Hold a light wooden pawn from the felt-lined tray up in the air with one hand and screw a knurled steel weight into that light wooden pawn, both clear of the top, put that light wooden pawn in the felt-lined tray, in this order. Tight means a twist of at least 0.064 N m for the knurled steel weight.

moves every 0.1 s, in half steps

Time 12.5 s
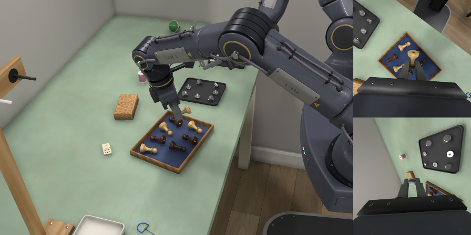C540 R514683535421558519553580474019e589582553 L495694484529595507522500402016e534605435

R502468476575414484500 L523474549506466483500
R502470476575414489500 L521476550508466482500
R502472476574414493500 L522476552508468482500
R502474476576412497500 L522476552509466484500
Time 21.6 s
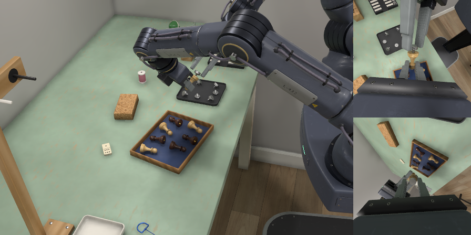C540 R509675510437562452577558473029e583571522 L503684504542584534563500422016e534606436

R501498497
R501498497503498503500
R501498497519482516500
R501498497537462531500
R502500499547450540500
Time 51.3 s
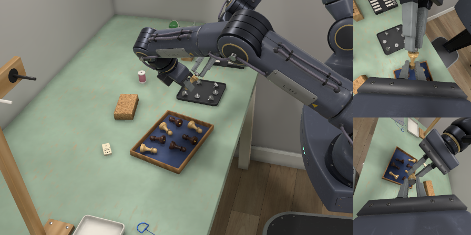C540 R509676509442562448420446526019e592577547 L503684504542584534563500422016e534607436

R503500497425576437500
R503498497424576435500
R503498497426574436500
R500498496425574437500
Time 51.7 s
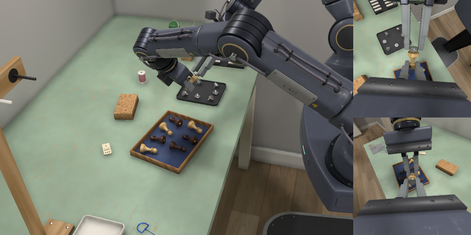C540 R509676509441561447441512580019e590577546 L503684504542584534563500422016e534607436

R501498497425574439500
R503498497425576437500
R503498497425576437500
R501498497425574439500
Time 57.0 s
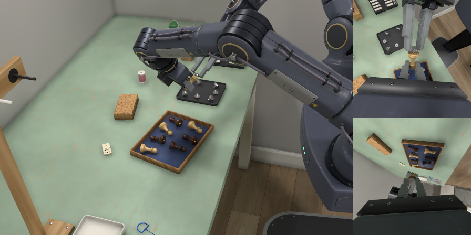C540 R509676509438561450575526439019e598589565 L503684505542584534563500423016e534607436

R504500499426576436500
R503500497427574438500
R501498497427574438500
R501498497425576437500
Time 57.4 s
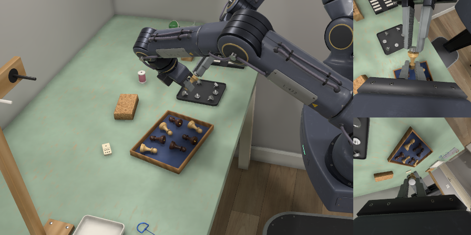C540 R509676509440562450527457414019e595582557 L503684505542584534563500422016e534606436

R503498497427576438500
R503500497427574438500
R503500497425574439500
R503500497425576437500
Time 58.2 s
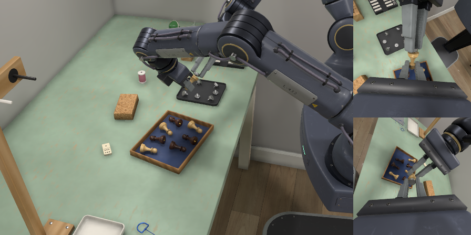C540 R509676509442562448420446526019e591578547 L503684504542584534563500422016e534607436

R503500497425574437500
R503498497424576435500
R502498495425576437500
R502498495425576437500
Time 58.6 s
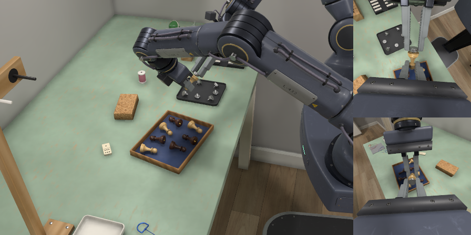C540 R509676509441560447441512580019e590577546 L503684504542584534563500422016e534607436

R503498497425576437500
R501498497425574437500
R501498497425574439500
R501498497425574439500
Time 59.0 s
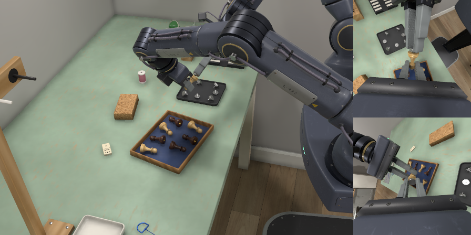C540 R509676509439560448506569572019e589576544 L503684504542584534563500422016e534607436

R501498497425574439500
R501498497426572440510
R501498497448552458500
R501498497478522483500
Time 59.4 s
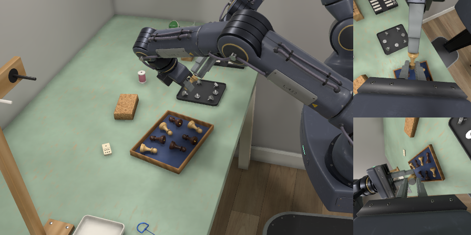C540 R509676509438559448556579525028e589576543 L503684504542584534563500422016e534607436

hold
hold
hold
R502500499531468525500
R504498499560438550500
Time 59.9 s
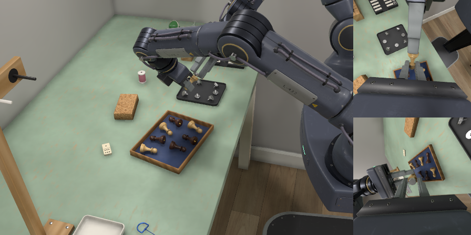C540 R509676509439559448548580535029e589576543 L503684504542584534563500422016e534607436

R504498499573426562500
R501498497574426564500
R501500497575424563500
R503500497577424563500
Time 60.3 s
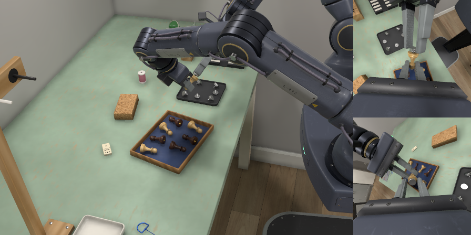C540 R509676509440559446481554582029e589577544 L503684504542584534563500422016e534607436

R503498497575426563500e504504511
R503498497575424563500
R502500499575426561500
R501500497575424563500
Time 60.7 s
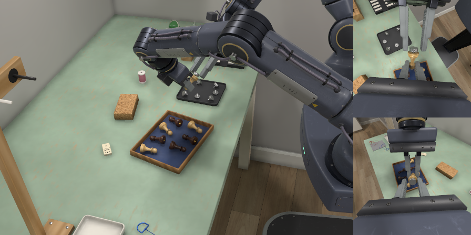C540 R509676509442561447427489568029e590577546 L503684505542584534563500422016e534606436

R502498499575424563500
R502498499575424561500
R502498499575424563500
R501498497576424565500e508510521
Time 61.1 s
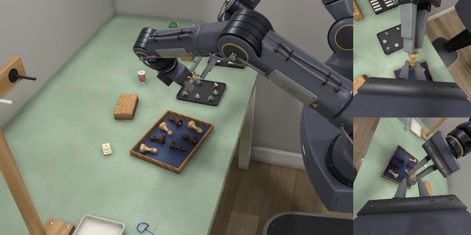C540 R509676509442563448426433501029e591578548 L503684504542584534563500422016e534606436

R502500499575426563500
R502500499575424563500
R501498497575424561500
R501498497575424563500
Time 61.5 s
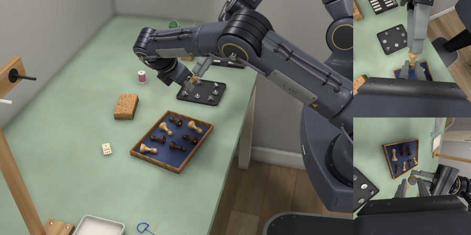C540 R509676509441563450480428433029e593579552 L503684504542584534563500422016e534606436

R501498497576424565500
R502498499574424564500
R501498497575424563500e512526536
R501498497575424563500
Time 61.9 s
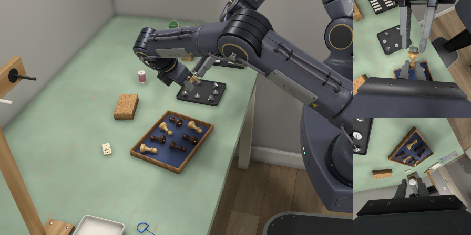C540 R509676509439562451548480415029e596583558 L503684504542584534563500422016e534607436

R501498497575424563500
R501498497575424563500
R503498497575424563500
R503498497573426562500
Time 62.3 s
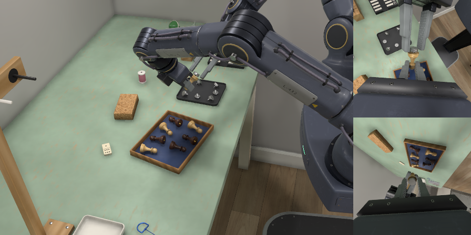C540 R509676509438560450578547460029e598589566 L503684505542584534563500422016e534607436

R503498497572426560500
R501498497569432557492
R501498497547452540500
hold
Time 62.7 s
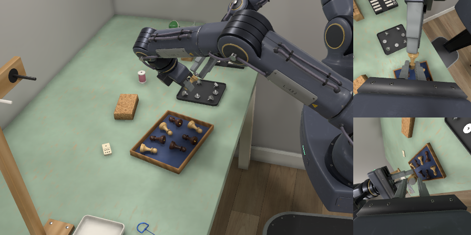C540 R509676509438559448557579523027e600594571 L503684505542584534563500422016e534607436

R501498497503496503500
R501498497500500500492
hold
R502498499499504498500
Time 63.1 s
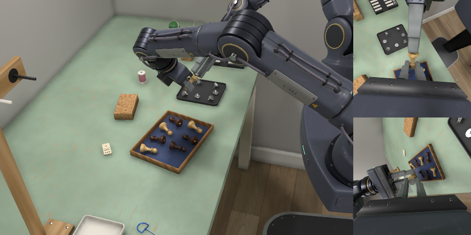C540 R509676509439559448555580525019e600595571 L503684504542584534563500423016e534607436

R502500499475526480500
R501500497446554454492
R502500499430570441500
R501498497427576438500
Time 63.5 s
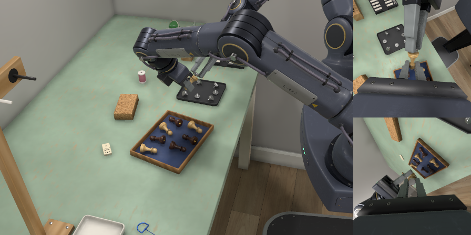C540 R509676509438560449576562481019e599592568 L503684505542584534563500423016e534607436

R502500499425576437500
R504500499427574438500
R504500499427574438500
R503498497427576438500
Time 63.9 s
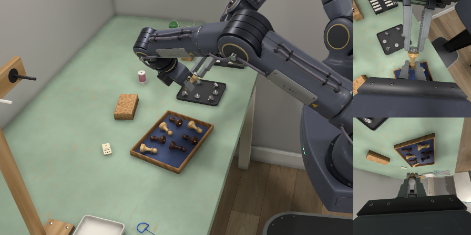C540 R509676509439561450562499422019e597586561 L503684505542584534563500422016e534607436

R501498497427574438500
R503500497425574437500
R503500497427574438500
R503500497425578437500
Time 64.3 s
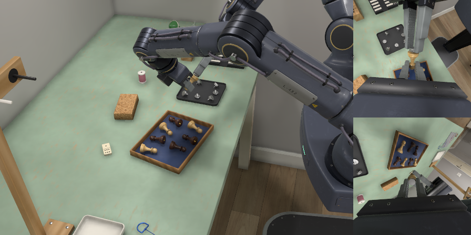C540 R509676509440563450502438421019e594581553 L503684504542584534563500422016e534607436

R503498497425578437500
R503500497425576437500
R503498497424576435500
R503498497424576435500
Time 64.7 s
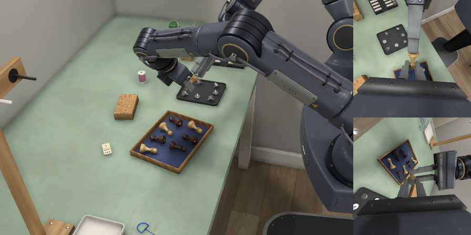C540 R509676509441563449438424479019e592578549 L503684504542584534563500422016e534607436

R502498495425576437500
R502498495425574437500
R503498497425574437500
R503498497425576437500e492500497
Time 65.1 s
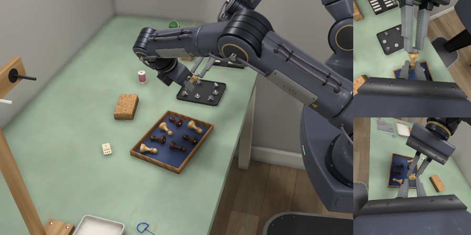C540 R509676509441561447420469552019e590577546 L503684504542584534563500422016e534607436

R503500497425574437500
R503500497424574435500
R501498497424576435500
R501498497425576437500
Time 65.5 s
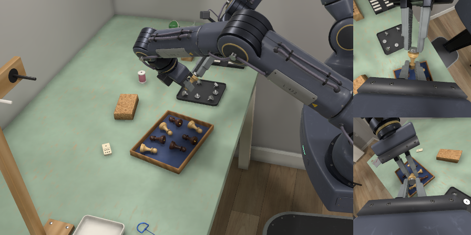C540 R509676509441560447463538585019e589577545 L503684504542584534563500422016e534606436

R501498497425574439500
R501498497423576437500
R501498497425574439500
R501498497428572440510
